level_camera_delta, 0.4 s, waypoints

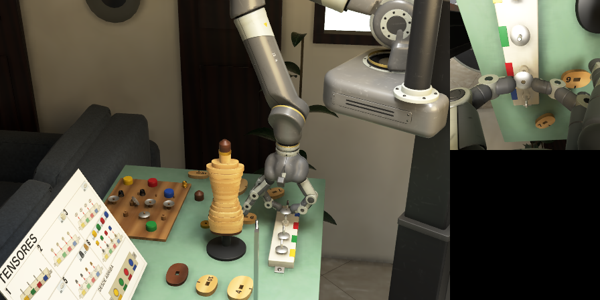R 149 912 1439, 0 100 0, -96 0 29, 21, tips 0 -25 158, 30 103 172, 0 19 160, -30 104 172. Base. Camera 981, -1 45 89, 100 1 0

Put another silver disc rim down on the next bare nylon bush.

R499503502500500500486t500502499i500501500m500496498r500500500 B500500500
